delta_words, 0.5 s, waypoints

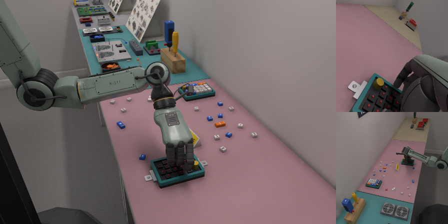R 36 569 610, 4 100 -9, 31 -9 -95, 32, tips 20 21 131, 21 93 135, 8 53 89, -13 49 80. Base. Camera 603, 0 54 84, 100 0 0

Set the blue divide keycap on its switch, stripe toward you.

R right 27 up 18 away 24 ccw 5 close 8t502505497i501493495m500500499r500500499 B500500500
